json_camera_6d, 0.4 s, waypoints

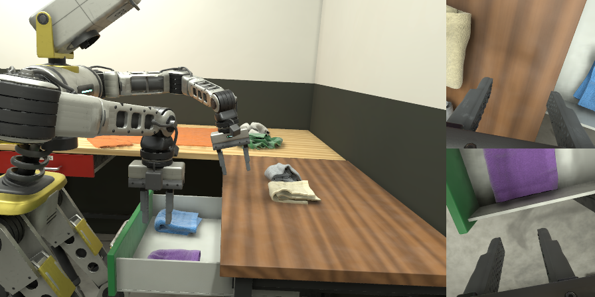R -143 149 784, -4 97 22, 100 4 0, 39. L 40 61 1103, 19 96 22, -98 18 5, 62. Base. Camera 1184, 5 -97 -22
{"right": {"position": [-0.143, 0.149, 0.784], "rotation": [0.007, -0.219, 0.976, 0.999, 0.044, 0.003], "gripper": 0.039}, "left": {"position": [0.040, 0.061, 1.103], "rotation": [-0.004, 0.224, -0.975, -0.982, 0.184, 0.047], "gripper": 0.062}, "base": [0.000, 0.000, 0.000]}

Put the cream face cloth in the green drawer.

{"right": {"position": [-0.143, 0.150, 0.785], "rotation": [0.006, -0.219, 0.976, 0.999, 0.046, 0.004], "gripper": 0.039}, "left": {"position": [0.119, 0.065, 1.100], "rotation": [0.002, 0.226, -0.974, -0.951, 0.301, 0.068], "gripper": 0.070}, "base": [0.001, 0.000, 0.000]}
